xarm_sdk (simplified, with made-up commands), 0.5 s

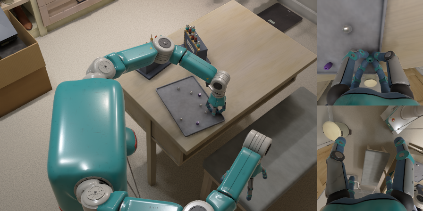R 528 -178 301, 0 0 -100, 0 100 0, 126, tips 0 -73 123, 72 0 123, 0 72 123, -72 0 123. L 548 325 19, 0 -1 -100, 40 92 -1, 14, tips 0 14 122, 14 0 123, 0 -14 122, -13 0 123. Base. Camera 173 -791 1514, 6 61 -79, 100 -8 1
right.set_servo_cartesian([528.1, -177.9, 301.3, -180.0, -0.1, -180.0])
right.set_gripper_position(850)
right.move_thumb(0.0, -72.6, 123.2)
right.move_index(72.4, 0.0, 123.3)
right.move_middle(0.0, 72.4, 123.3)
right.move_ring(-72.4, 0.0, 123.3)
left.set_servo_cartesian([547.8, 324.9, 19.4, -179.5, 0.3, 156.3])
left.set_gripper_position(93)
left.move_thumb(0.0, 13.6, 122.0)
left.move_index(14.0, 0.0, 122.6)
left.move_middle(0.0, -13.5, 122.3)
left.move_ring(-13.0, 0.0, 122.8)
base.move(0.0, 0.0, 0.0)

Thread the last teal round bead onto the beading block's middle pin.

right.set_servo_cartesian([528.0, -177.9, 301.3, -180.0, -0.1, -180.0])
right.move_thumb(0.0, -72.5, 123.2)
right.move_middle(0.0, 72.3, 123.3)
right.move_ring(-72.3, 0.0, 123.3)
left.set_servo_cartesian([546.8, 326.8, 44.0, -179.5, 0.3, 156.8])
left.set_gripper_position(4)
left.move_thumb(0.0, 6.8, 118.3)
left.move_index(2.2, 0.0, 116.5)
left.move_middle(0.0, -2.5, 116.3)
left.move_ring(-0.9, 0.0, 116.0)
base.move(0.2, 0.0, 0.0)
